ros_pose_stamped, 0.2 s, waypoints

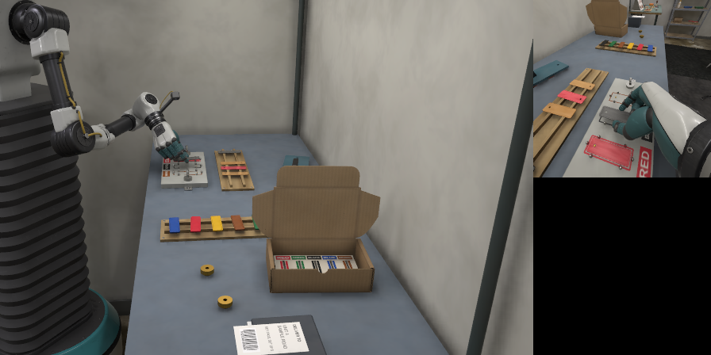R 269 -479 47, 33 -48 -81, -80 -59 2, 12, tips 16 28 124, 15 65 125, 7 44 67, -10 42 60, -21 40 54. Base. Camera -1078 -1493 652, 82 43 -37, 48 -88 3
pose: {position: {x: 0.2692, y: -0.4790, z: 0.0469}, orientation: {x: 0.851, y: -0.425, z: 0.270, w: 0.148}}
gripper: {position: 0.0117}
thumb: {thumb_x: 0.0157, thumb_y: 0.0280, thumb_z: 0.1240}
index: {index_x: 0.0150, index_y: 0.0655, index_z: 0.1250}
middle: {middle_x: 0.0067, middle_y: 0.0440, middle_z: 0.0673}
ring: {ring_x: -0.0101, ring_y: 0.0417, ring_z: 0.0600}
little: {little_x: -0.0214, little_y: 0.0404, little_z: 0.0543}
base: {forward: 0.0000, left: 0.0000, turn_left: 0.000}

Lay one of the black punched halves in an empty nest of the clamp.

pose: {position: {x: 0.2693, y: -0.4801, z: 0.0463}, orientation: {x: 0.851, y: -0.425, z: 0.270, w: 0.148}}
gripper: {position: 0.0000}
thumb: {thumb_x: 0.0156, thumb_y: 0.0309, thumb_z: 0.1239}
index: {index_x: 0.0156, index_y: 0.0618, index_z: 0.1241}
middle: {middle_x: 0.0067, middle_y: 0.0441, middle_z: 0.0679}
ring: {ring_x: -0.0102, ring_y: 0.0419, ring_z: 0.0591}
little: {little_x: -0.0212, little_y: 0.0404, little_z: 0.0549}
base: {forward: 0.0000, left: -0.0001, turn_left: 0.000}
